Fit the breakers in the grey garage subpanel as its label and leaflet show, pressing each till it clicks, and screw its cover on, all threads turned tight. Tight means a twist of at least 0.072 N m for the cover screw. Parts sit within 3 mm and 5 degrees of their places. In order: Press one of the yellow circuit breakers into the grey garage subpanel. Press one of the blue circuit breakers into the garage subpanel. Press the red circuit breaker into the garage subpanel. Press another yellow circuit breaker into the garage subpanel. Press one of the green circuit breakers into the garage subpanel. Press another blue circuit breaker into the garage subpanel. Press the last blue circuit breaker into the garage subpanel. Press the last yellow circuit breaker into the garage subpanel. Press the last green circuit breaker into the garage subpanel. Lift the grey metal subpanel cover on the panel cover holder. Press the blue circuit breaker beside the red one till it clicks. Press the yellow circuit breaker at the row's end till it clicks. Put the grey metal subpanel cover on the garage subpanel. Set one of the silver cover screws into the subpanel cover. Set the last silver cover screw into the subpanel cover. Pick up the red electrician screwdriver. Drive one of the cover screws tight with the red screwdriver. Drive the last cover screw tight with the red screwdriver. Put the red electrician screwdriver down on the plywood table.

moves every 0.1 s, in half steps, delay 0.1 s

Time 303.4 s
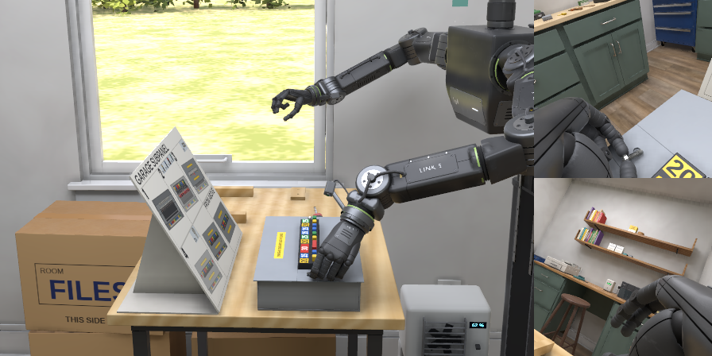C516 R512608798446567449426433490024t512521604i520557605m505557605r492534555l482533550e618562826 L523640568459590516536500593001t515472590i516453592m505463562r492466555l482467550e622580575

Lt500497498i500502498m500500497l501500498
Lt500496499i500504499r500500497
Li500503500m500500497l500500498
Lt500499500i500501500m500500497r500500498l500500498
Lt500498500r500500498
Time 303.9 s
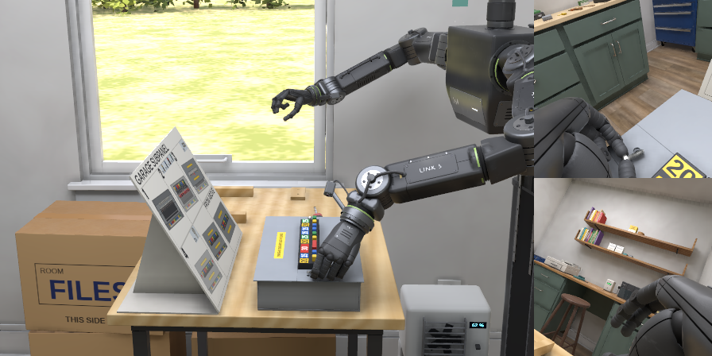C516 R512608798446567449426433490024t512521604i520557605m505557605r492534555l482533550e618562826 L523640568459590516536500593000t515471590i516454591m505463558r492466552l482467547e622580575

Li500502499m500500498l500499498
Lt500496499i500503499r500499498
Li501504499m500500499
Lm500499498l500499499
Lt501496499i501504498r499499499l500499499
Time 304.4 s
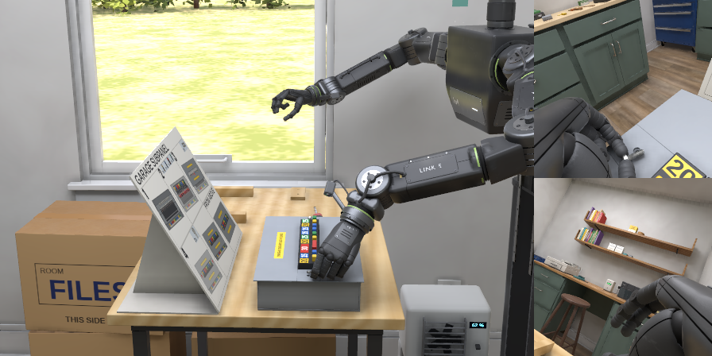C516 R512608798446567449426433490024t512521604i520557605m505557605r492534555l482533550e618562826 L523640568459590516536500593000t515471590i516454592m505463556r492466550l482466545e622580575

hold
Lr500499499l500500499
hold
hold
L500496500
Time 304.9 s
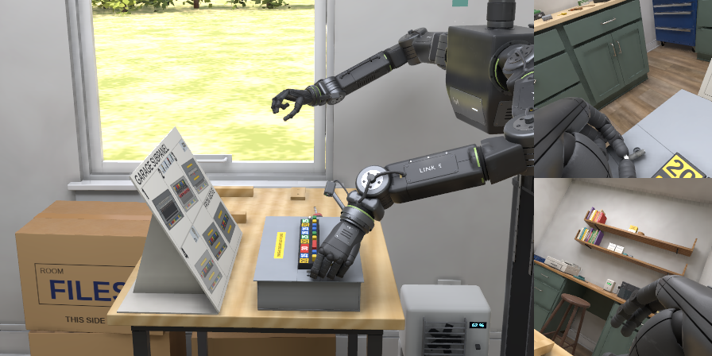C516 R512608798446567449426433490024t512521604i520557605m505557605r492534555l482533550e618562826 L523640568459590516536500593000t515470590i516454591m505462555r492464549l482465544e622580575

L500492500
L500486500
L503480500t500498499i500502499
L503476500m500501501r500500501l500500501
L503474500m500501502r500501501
